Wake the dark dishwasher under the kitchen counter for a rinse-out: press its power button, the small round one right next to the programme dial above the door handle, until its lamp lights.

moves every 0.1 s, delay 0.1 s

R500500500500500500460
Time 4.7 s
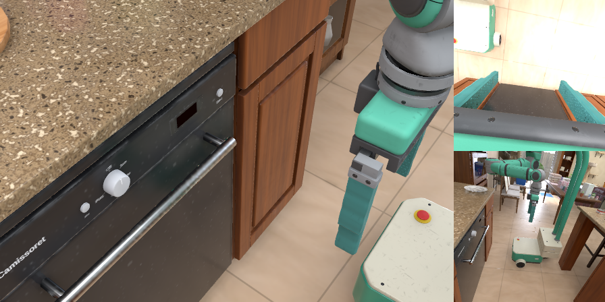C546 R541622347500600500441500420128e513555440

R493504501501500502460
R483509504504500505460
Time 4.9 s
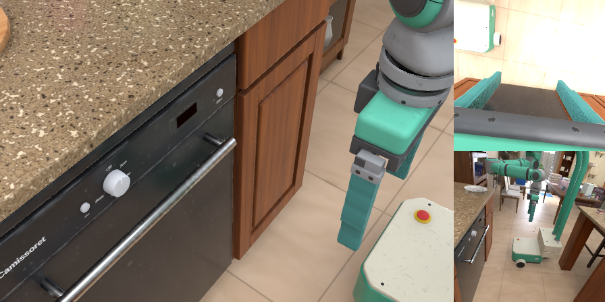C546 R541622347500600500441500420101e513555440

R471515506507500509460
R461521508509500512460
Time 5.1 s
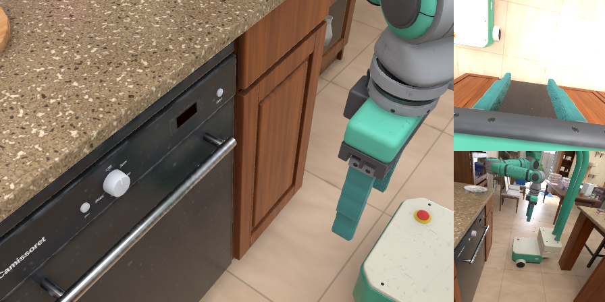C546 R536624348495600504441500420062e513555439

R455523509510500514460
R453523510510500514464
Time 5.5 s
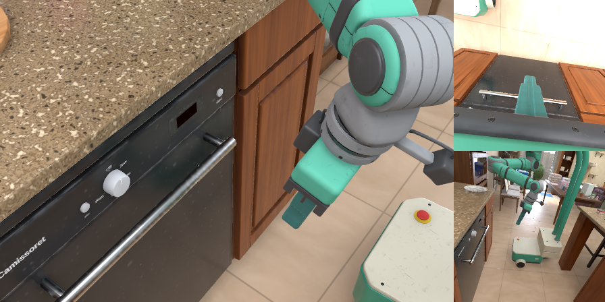C546 R517635352476595519440501420000e514552433

R454522510510499515500e505505482
R454521511510499515500
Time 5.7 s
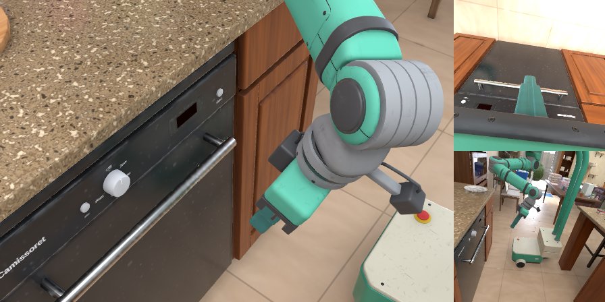C546 R507640354466590526440500420000e515552429

R454520511510500515500
R454520510510500515500
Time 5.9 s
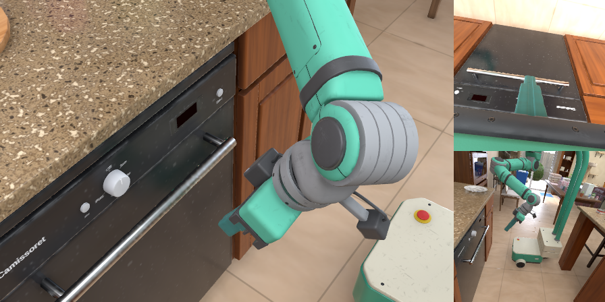C546 R496645356456584533441500420000e516553425

R453519511510499515500
R454518512510499515500
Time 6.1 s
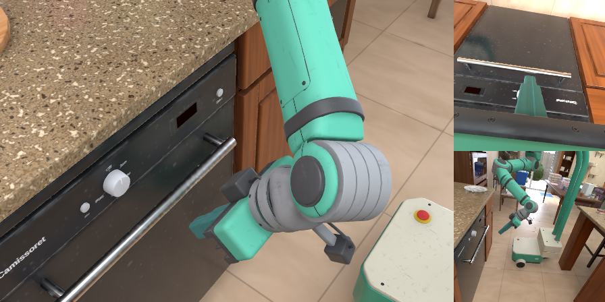C546 R486649359448576539440500420000e517555420

R454518513510499515500
R455517513510499514500
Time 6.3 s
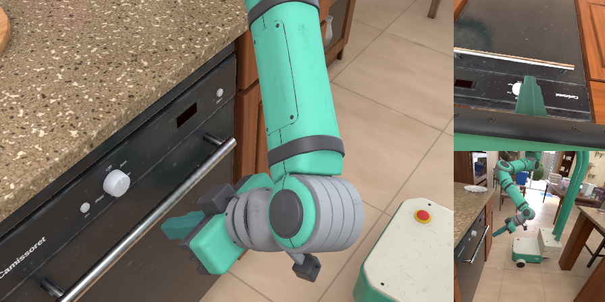C546 R476653362440566545441500420000e519558416

R458513513509499513500
R464510513507499512500
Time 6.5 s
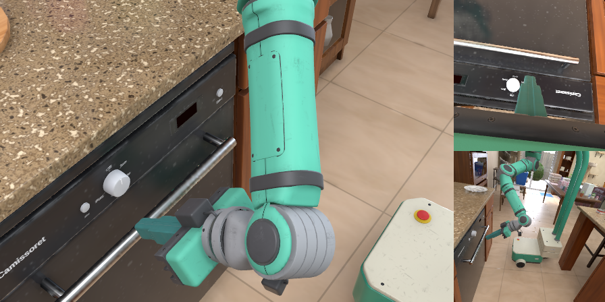C546 R466657365434556549441501420000e522562411

R472506512506499510500
R480503510505500507500
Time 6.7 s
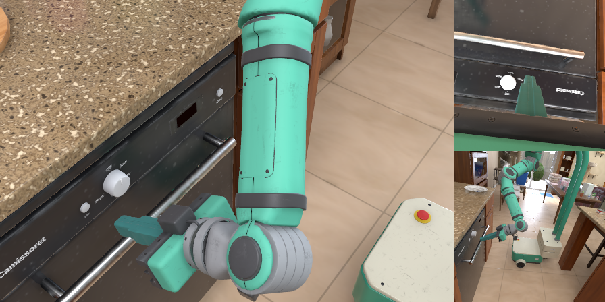C546 R459659368429548552441500419000e525566408

R488501507503500504500
hold
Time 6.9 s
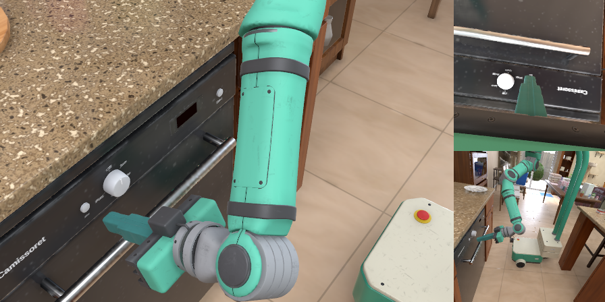C546 R455659370428543554440501420000e527569406

hold
R499500500
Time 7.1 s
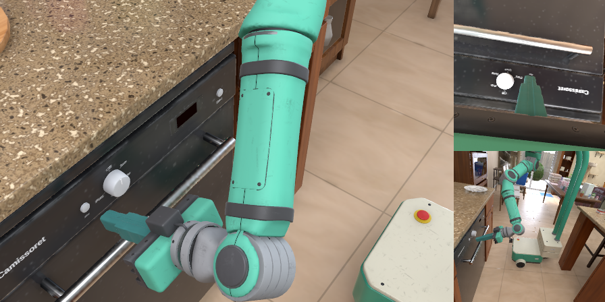C546 R454659370427542554441500420000e527570406

R494502503
R489504506
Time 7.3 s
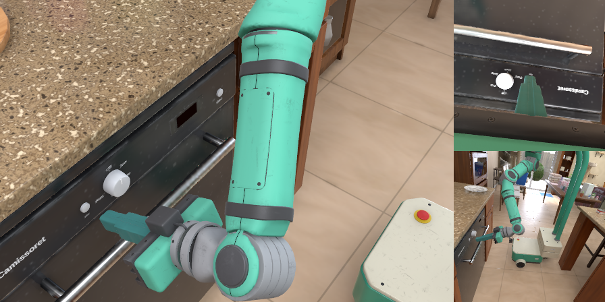C546 R454659370427542554441500419000e527570406

R487504508
R487503508
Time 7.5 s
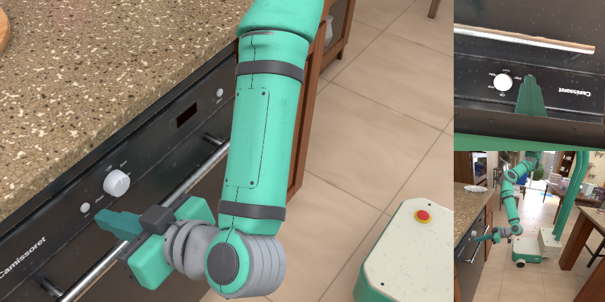C546 R451660372427542554441500420000e527571406

R488503506
R490503505
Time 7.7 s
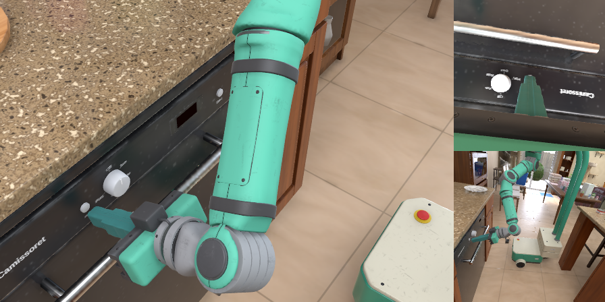C546 R448661373427542554441500420000e527571407

R493502504
R495500504
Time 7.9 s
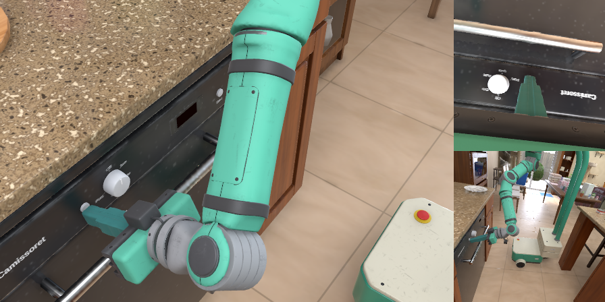C546 R446661374427542554441500420000e527572407

R496499503
R497499502
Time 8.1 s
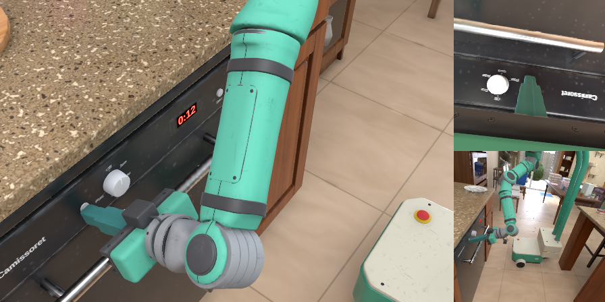C546 R446661375427542554441500419000e527572408

R503499498
R511499492
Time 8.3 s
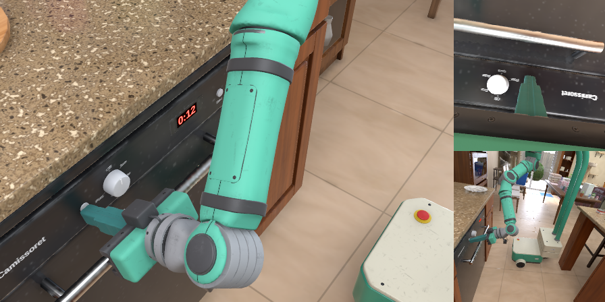C546 R446661375427542554441500419000e526572408

R521500485
R525500482
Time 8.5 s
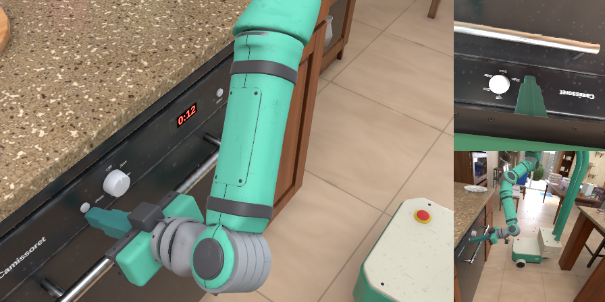C546 R449661372427542554441500419000e527572407

R521500485
R514500490e503503496
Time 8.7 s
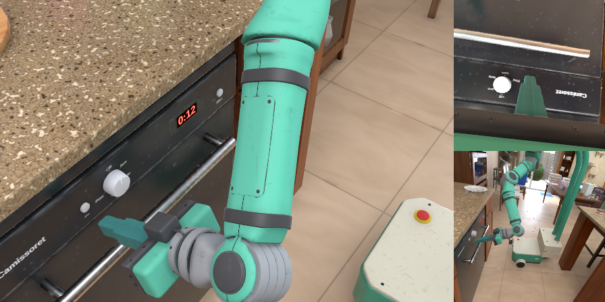C546 R454661368427542554441500419000e528572404

R508500495
hold
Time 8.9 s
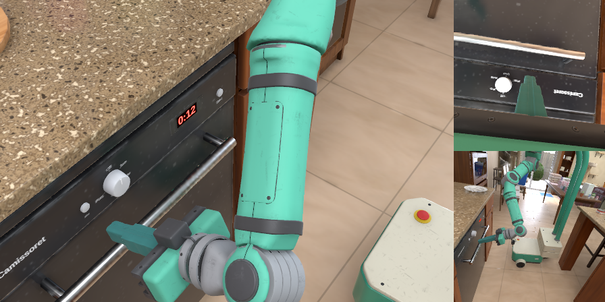C546 R457661367427542554441500419000e529573403

hold
hold
R510494493500500500540
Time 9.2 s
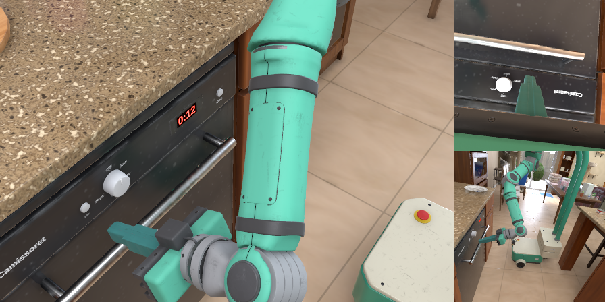C546 R457661366427542554441500419000e529573403

R521488485500500500540
R528484479500500500540
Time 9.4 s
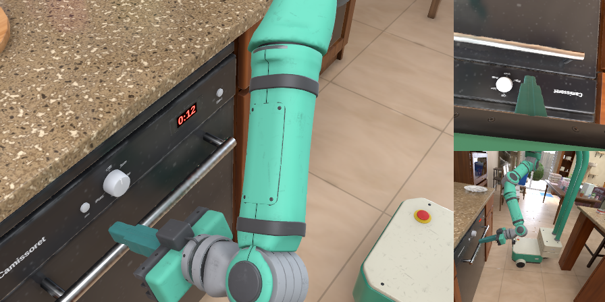C546 R459660365427542554441500419000e529572402

R529483479500500500540
R525485482500500500540
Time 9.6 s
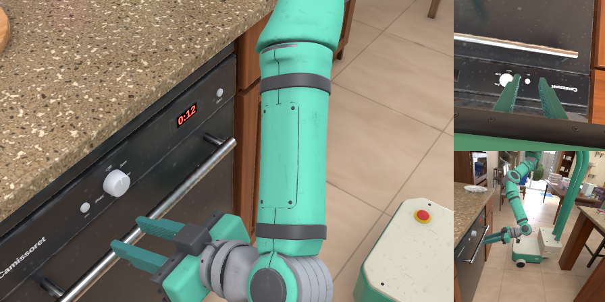C546 R465657361427542553441500419040e530570400

R518489487500500500540
R511494492500500500540
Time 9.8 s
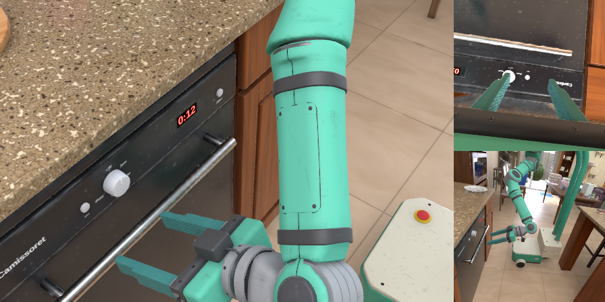C546 R471653357427542553441500419080e531567398

R504498498500501500519
hold
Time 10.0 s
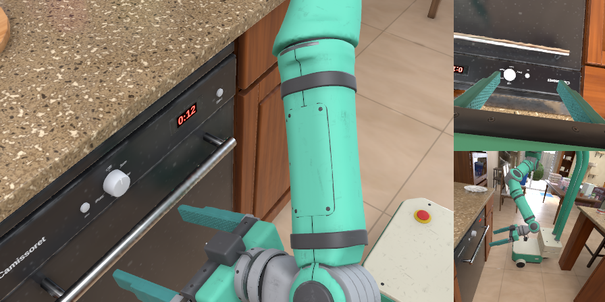C546 R473652355427543553442500419120e531566397

hold
hold
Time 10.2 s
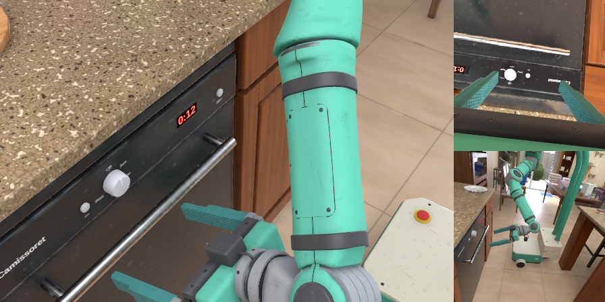C546 R473652355427543553441500419128e531567396

hold
hold
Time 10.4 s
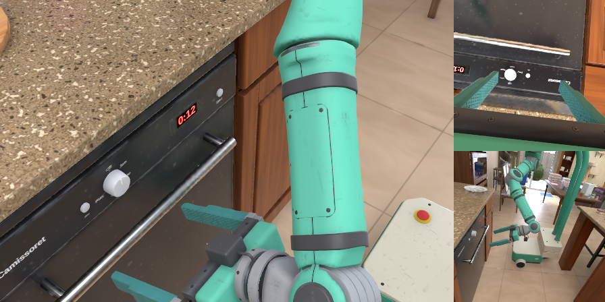C546 R473652355427543554441500419128e531567396

hold
hold
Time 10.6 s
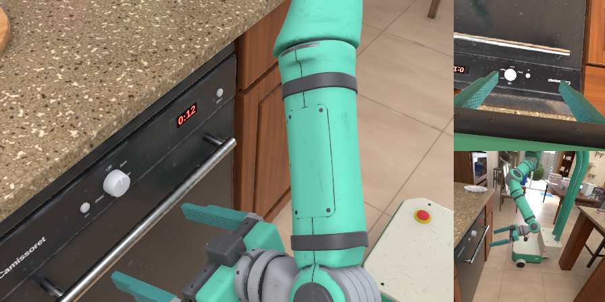C546 R473652355427543554441500419128e531567396

hold
hold
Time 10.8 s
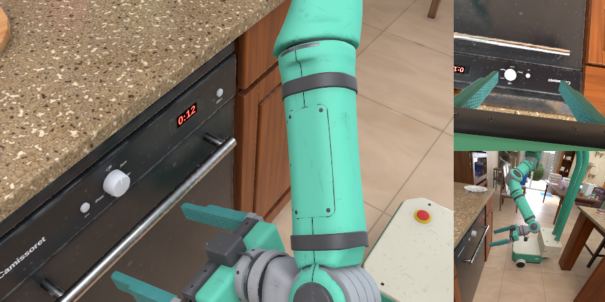C546 R473652355427543554441500419128e531567396

done
